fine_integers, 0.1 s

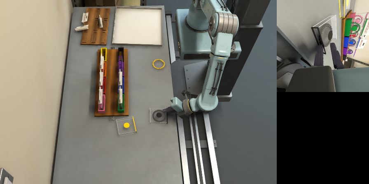R 280 563 17, 82 -4 -57, 57 -3 82, 18. Base. Camera 440 1237 1281, -2 -53 -85, -100 3 0
28011,56331,1740,16709,15947,8374,1843,0,0,0

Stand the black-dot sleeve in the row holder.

28411,56320,1640,16708,15949,8372,1843,2,10,0
